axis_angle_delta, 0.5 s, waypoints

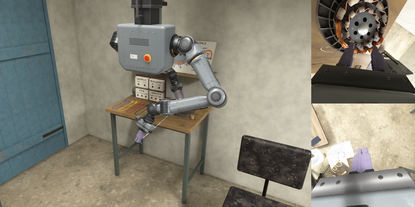R -232 -73 138, -42 29 -86, 19 95 23, 3. L 529 5 146, 8 -38 -92, 23 -89 39, 44. Base. Camera -1244 -782 869, 80 47 -37, 50 -86 0

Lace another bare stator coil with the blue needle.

right position: -12.1 -1.2 0.5; rotation: -0.25 0.35 0.90 5.0; gripper: 0.1
left position: 1.2 -0.3 -0.6; rotation: 0.98 -0.14 0.14 3.6
base: 0.0 0.0 0.0
